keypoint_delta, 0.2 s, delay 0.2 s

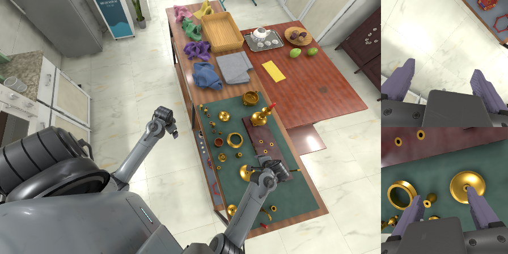R 376 810 100, 13 96 23, 23 20 -95, 72. L -122 812 296, 0 100 0, 70 0 -72, 94. Base. Camera 977, 0 93 37, 100 0 0

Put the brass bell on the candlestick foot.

R402545494493480526563478560 L500500500 B500500500
